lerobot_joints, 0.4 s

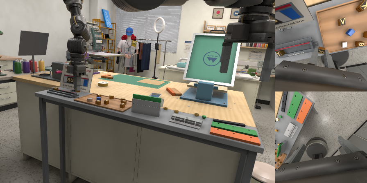R joints 29 -3 5 76 -19 -106 15, 586 -240 247, 0 0 -100, 0 -100 0, 110. L joints 41 55 -116 98 -23 -33 -45, 234 397 59, 0 0 -100, 29 -96 0, 20. Torso joints 945. Base. Camera 152 -590 295, 38 89 -24, 93 -37 8
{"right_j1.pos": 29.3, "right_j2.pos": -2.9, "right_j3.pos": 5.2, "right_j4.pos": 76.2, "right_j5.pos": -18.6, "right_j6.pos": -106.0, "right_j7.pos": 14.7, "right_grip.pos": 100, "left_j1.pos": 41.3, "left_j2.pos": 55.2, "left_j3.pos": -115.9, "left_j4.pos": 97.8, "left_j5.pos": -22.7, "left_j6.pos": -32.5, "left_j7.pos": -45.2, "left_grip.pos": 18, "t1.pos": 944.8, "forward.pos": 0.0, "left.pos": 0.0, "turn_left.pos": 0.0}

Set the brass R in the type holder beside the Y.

{"right_j1.pos": 29.3, "right_j2.pos": -2.9, "right_j3.pos": 5.2, "right_j4.pos": 76.3, "right_j5.pos": -18.6, "right_j6.pos": -106.1, "right_j7.pos": 14.7, "right_grip.pos": 100, "left_j1.pos": 33.5, "left_j2.pos": 61.8, "left_j3.pos": -110.0, "left_j4.pos": 97.1, "left_j5.pos": -18.1, "left_j6.pos": -29.8, "left_j7.pos": -10.7, "left_grip.pos": 0, "t1.pos": 944.4, "forward.pos": 0.0, "left.pos": 0.0, "turn_left.pos": 0.0}
